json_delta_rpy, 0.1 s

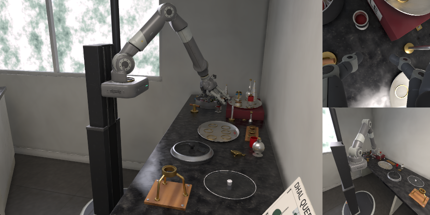R 548 373 120, 29 30 -91, 84 -54 9, 59, tips 0 -42 176, 30 122 160, 0 40 179, -30 125 157. Base. Camera 764 -1422 604, -30 91 -29, 95 31 -1

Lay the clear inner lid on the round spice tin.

{"arm": {"position": {"x": 5.0, "y": -22.6, "z": -0.3}, "rotation": {"roll": 0.7, "pitch": -0.6, "yaw": -2.2}}}
